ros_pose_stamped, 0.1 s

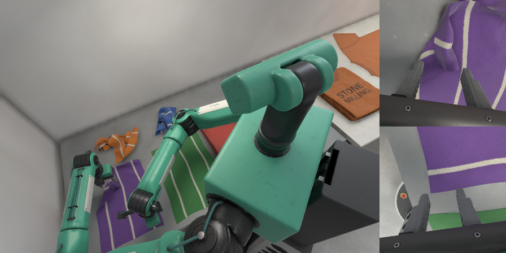R 345 248 66, 1 0 -100, 84 -54 1, 38. L 630 242 64, 0 0 -100, -64 -77 0, 55. Base. Camera 51 301 957, 37 -46 -80, -85 -53 -9
right_pose: {position: {x: 0.3447, y: 0.2478, z: 0.0664}, orientation: {x: 0.877, y: 0.480, z: 0.005, w: 0.001}}
right_gripper: {position: 0.0385}
left_pose: {position: {x: 0.6299, y: 0.2417, z: 0.0641}, orientation: {x: 0.941, y: -0.338, z: 0.000, w: 0.001}}
left_gripper: {position: 0.0547}
base: {forward: 0.0000, left: 0.0000, turn_left: 0.000}

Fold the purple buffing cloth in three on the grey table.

right_pose: {position: {x: 0.3447, y: 0.2478, z: 0.0663}, orientation: {x: 0.877, y: 0.480, z: 0.005, w: 0.001}}
left_pose: {position: {x: 0.6294, y: 0.2398, z: 0.0613}, orientation: {x: 0.956, y: -0.293, z: 0.001, w: -0.002}}
base: {forward: 0.0001, left: -0.0001, turn_left: 0.000}
